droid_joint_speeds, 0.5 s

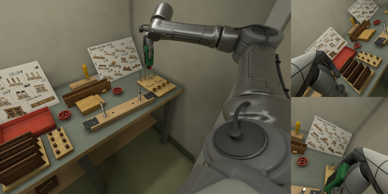R joints 58 89 -52 101 67 -68 58, 668 -548 1154, 2 2 -100, 91 -42 1, 36, tips 14 24 134, 26 75 136, 7 77 135, -12 73 132. L joints 59 78 -50 135 64 -69 55, 575 238 1118, 0 0 -100, -94 34 0, 8, tips 17 -33 123, 18 -68 123, 6 -47 80, -11 -43 71. Torso joints 769. Base. Head -41 40. Camera 120 -57 1477, 58 -50 -65, -65 -76 0

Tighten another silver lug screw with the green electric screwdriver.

[0.18, -0.16, -0.01, 0.26, 0.09, -0.03, -0.20, 0.80, 0.000, 0.000, 0.000, 0.000, 0.000, 0.000, 0.000, 0.000, 0.000, 0.000, 0.000, 0.000, 0.00, 0.00, 0.00, 0.00, 0.00, 0.00, 0.00, 0.92, 0.000, 0.000, 0.000, 0.000, 0.000, 0.000, 0.000, 0.000, 0.000, 0.000, 0.000, 0.000, -0.001, 0.000, 0.000, 0.000, 0.00, 0.00]
